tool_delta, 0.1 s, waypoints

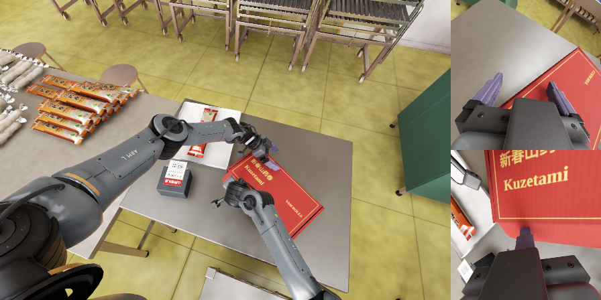R 41 797 298, 2 89 46, 70 32 -64, 0. L 225 787 424, 76 61 -22, -14 -19 -97, 94. Base. Head 43 60. Camera 1670, 0 86 51, 100 0 0

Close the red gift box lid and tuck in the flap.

R496503497499497500505 L496504500499500499500 B500500500 E498500
